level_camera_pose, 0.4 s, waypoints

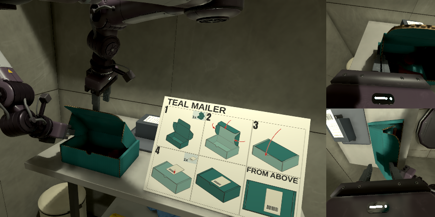R -186 222 670, -15 92 37, -30 31 -90, 49. L -309 349 701, 27 49 83, 95 -1 -30, 2. Base. Camera 454, 2 32 95, 100 -7 0
R454555417485592537470531410049 L423587425527549583595499470002 B500500500

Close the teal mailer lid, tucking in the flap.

R453565414488589544471540413050 L423587425527550582595499470000
